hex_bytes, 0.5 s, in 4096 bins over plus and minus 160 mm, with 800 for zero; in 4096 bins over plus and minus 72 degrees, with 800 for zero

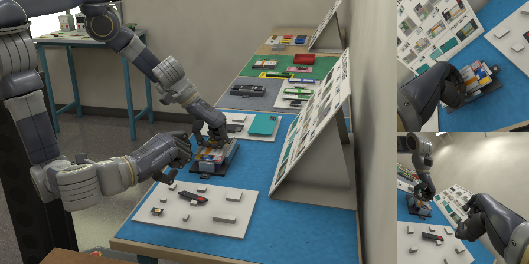R -47 406 759, 60 64 48, 50 -77 40, 18, tips 17 24 107, 17 70 108, 6 44 74, -10 40 66, -22 39 59. L 17 494 1002, 1 100 -1, -96 1 29, 0, tips 17 -38 106, 19 -55 107, 6 -43 74, -10 -40 66, -21 -39 60. Base. Camera 528, -2 40 91, 100 4 0

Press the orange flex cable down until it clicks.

7FB7FF803800800800CF78008008008008008008008008008008008008008008007FF7FA765800800800FFE80F8067FF8017F67F98008008008008007F2800800800800800800
